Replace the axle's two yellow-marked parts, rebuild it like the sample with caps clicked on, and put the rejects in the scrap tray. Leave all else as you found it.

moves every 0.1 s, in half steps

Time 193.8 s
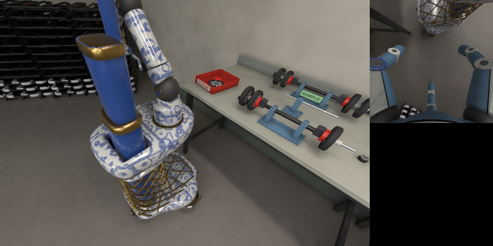C543 R418608486521595477404516475118t500433647i558533647m442533647e446520436

B486537500
B486538500
B486538500
B485539500
B485539501
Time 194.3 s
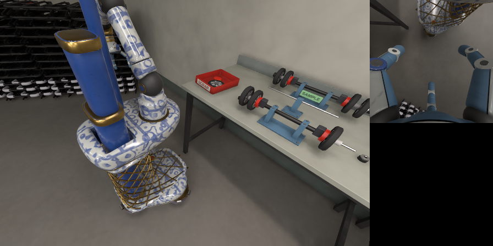C543 R398608496521595477404516475118t500433647i558533647m442533647e426520446

B485539501
B485540500
B485540500
B485541500
B485541500
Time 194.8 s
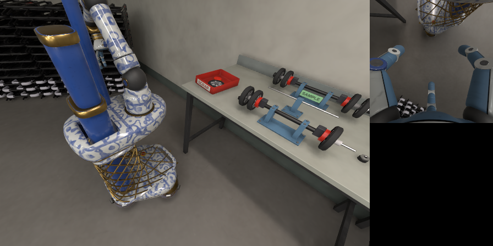C543 R377608506521595477404516475118t500433647i558533647m442533647e406520456

B485541500
B485540500
B484541500
B484540500
B485540500
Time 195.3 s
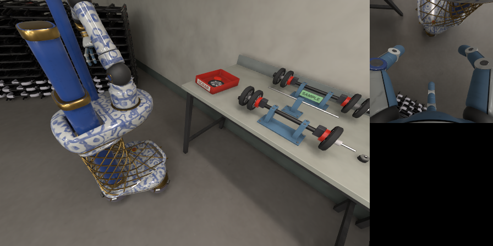C543 R356608517521595477404516475118t500433647i558533647m442533647e384520467

B486540500
B485539500
B485538500
B485539500
B486538500
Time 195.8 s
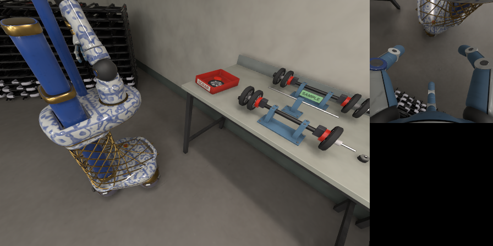C543 R336608527521595477404516475118t500433647i558533647m442533647e364520477

B486537500
B486536501
B487536501
B487535500
B488534500
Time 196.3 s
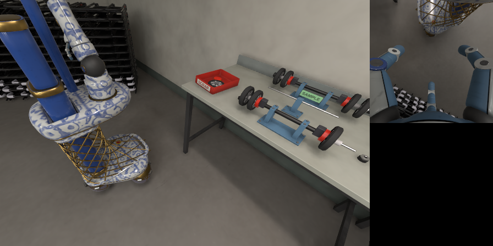C543 R317608537521595477404516475118t500433647i558533647m442533647e345520487

B488533500
R500500500 B488532500
B488530500
B489529500
B490528500
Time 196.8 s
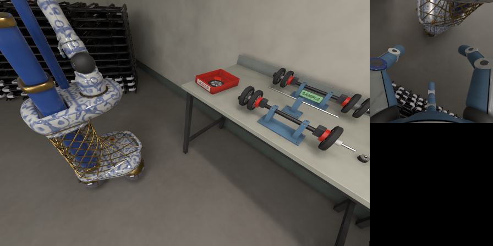C543 R302608544522595477404516475118t500433647i558533647m442533647e329520495

B490527500
B490525500
B491524500
B492522500
B492521500
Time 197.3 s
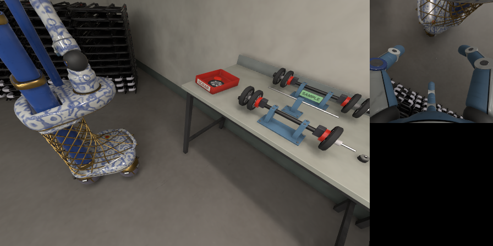C543 R288608552521595477404516475118t500433647i558533647m442533647e316520502

B492520500
B493518500
B494516500
B495514500
B495513500
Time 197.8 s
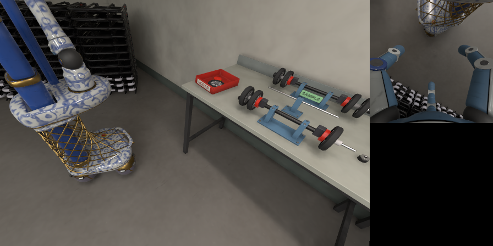C543 R279608556521595477404516475118t500433647i558533647m442533647e307520506

B496512500
B496510500
B497508500
B498506500
B498505500
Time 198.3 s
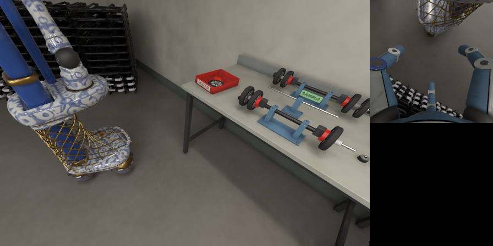C543 R274608558521595477404516475118t500433647i558533647m442533647e302520509

hold
hold
hold
hold
hold
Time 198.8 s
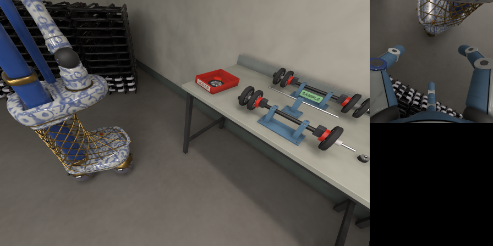C543 R273608559521595477404516475118t500433647i558533647m442533647e302520509

hold
R500502500
R500508500e500510500
R500516500e500518500
R500522500e500524500
R500528500e500528500
